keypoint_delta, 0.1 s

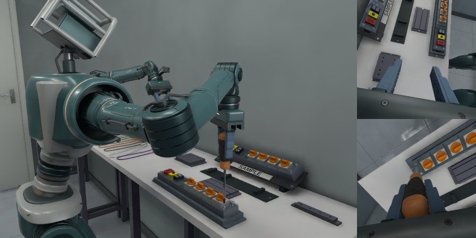R 125 230 730, 0 100 1, -29 -1 96, 29. L -55 166 1231, 37 75 -55, -83 0 -56, 50. Base. Camera 1288, 0 18 98, 100 1 0

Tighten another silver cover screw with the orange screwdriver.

R499511500496500529504500471 L500500500 B500500500
